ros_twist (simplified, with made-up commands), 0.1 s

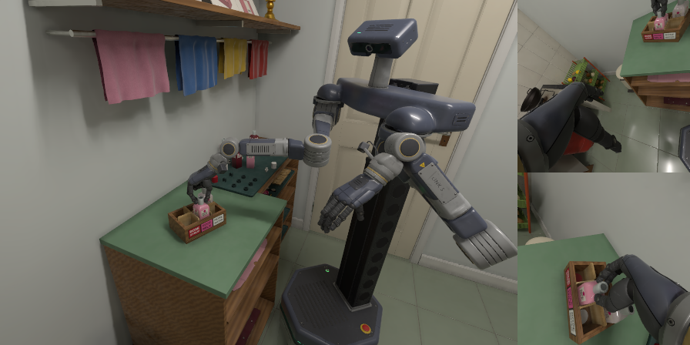R 642 -86 138, 2 1 -100, 99 -17 2, 18, tips 14 26 125, 25 60 126, 7 58 126, -10 43 56, -22 41 51. L 293 294 264, 0 0 -100, -100 0 0, 96, tips 15 12 123, 21 -106 124, 4 -106 125, -13 -107 122, -28 -104 102. Base. Camera 677 765 678, -26 -85 -45, -96 28 4

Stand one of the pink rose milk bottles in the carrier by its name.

right_twist: {linear: {x: 0.000, y: 0.000, z: 0.000}, angular: {x: 0.00, y: 0.00, z: 0.00}}
right_gripper: {position: 0.027}
right_thumb: {thumb_x: 0.003, thumb_y: -0.035, thumb_z: 0.000}
right_index: {index_x: 0.001, index_y: 0.040, index_z: -0.001}
right_middle: {middle_x: 0.001, middle_y: 0.056, middle_z: -0.001}
right_ring: {ring_x: 0.001, ring_y: -0.006, ring_z: 0.011}
right_little: {little_x: 0.000, little_y: 0.000, little_z: 0.000}
left_twist: {linear: {x: 0.000, y: 0.000, z: 0.000}, angular: {x: 0.00, y: 0.00, z: 0.00}}
left_gripper: {position: 0.096}
left_thumb: {thumb_x: 0.000, thumb_y: 0.000, thumb_z: 0.000}
left_index: {index_x: 0.000, index_y: 0.000, index_z: 0.000}
left_middle: {middle_x: 0.000, middle_y: 0.000, middle_z: 0.000}
left_ring: {ring_x: 0.000, ring_y: 0.000, ring_z: 0.000}
left_little: {little_x: 0.000, little_y: 0.000, little_z: 0.000}
cmd_vel: {linear: {x: 0.000, y: 0.000}, angular: {z: 0.00}}
